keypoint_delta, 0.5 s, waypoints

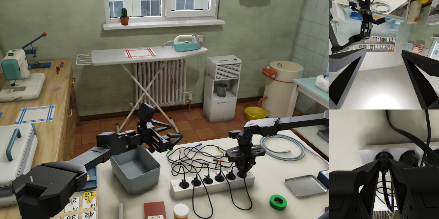R 312 732 818, 1 100 0, -97 1 -25, 13. L 36 508 767, 83 14 55, -55 3 83, 66. Camera 789, 0 48 87, 100 -1 0

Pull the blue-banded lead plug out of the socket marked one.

R497384492474499514499498507
